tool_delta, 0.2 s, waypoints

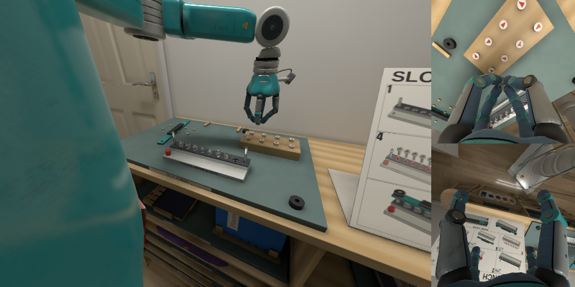R 348 -51 -52, -1 100 0, -57 0 82, 126, tips 0 -73 123, 72 0 123, 0 72 123, -72 0 123. L 130 139 416, 4 100 8, 91 0 -41, 10, tips 0 12 122, 12 0 122, 0 -12 122, -11 0 122. Base. Head 55 28. Camera 267, 0 47 88, 100 0 0

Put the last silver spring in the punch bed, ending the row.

R500500500500500500500m500500500 L447486495499503456490t500496497i492500497m500507497r509500495 B500500500 E499500
